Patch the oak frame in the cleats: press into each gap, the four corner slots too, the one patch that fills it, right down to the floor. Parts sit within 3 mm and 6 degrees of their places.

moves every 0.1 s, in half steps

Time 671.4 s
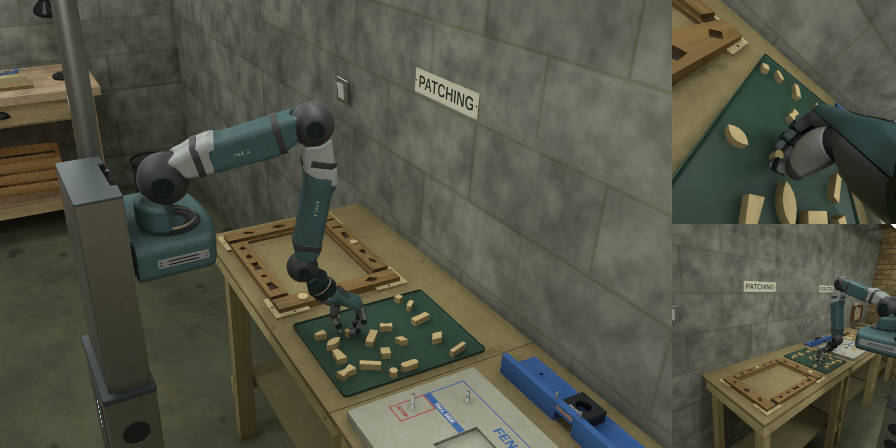C527 R509760616500600500598500518012t515533624i521561625m504560625e489620608

Rt500504500i500496500m500495500
Rt500499500i500496500m500500499
Rt500503499i500499500m500499499
Rt500506498i500499499m500498499
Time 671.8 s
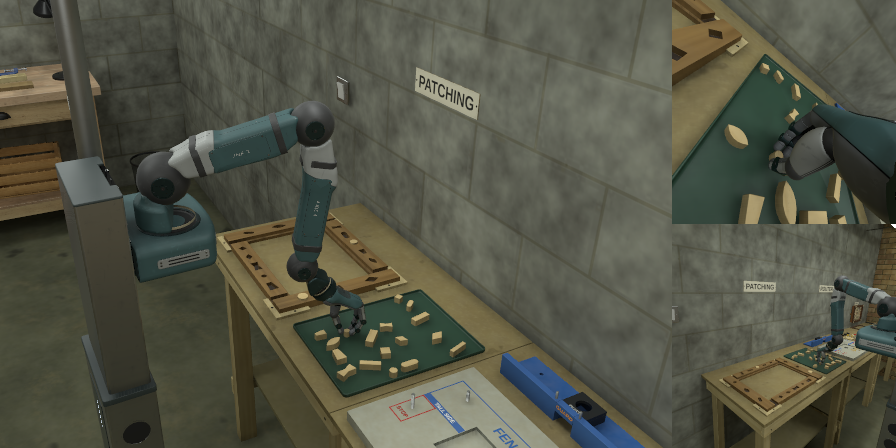C527 R509760616500600500598500518011t515533625i521559626m504558625e489619608

Ri500500499
Ri500498499
Rt500504499
hold
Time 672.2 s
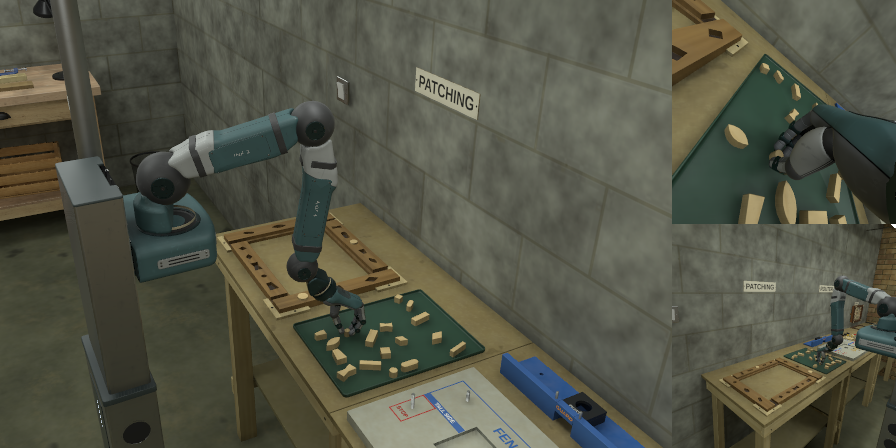C527 R509760616500600500598500518009t515534624i521560625m504558626e489620608

hold
R500492500
R500484500
R500474500
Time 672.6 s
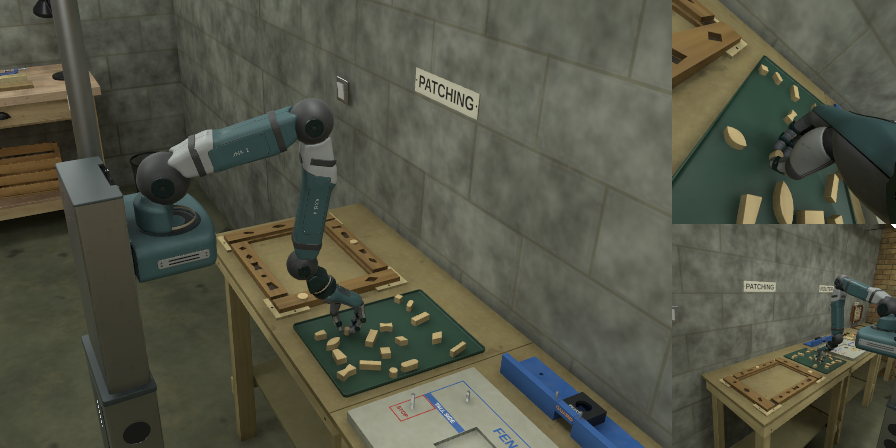C527 R509758616500600500598500518009t515534624i521560625m504558626e488618608

R500472500
R500480500t500505499
R500492500
hold
hold
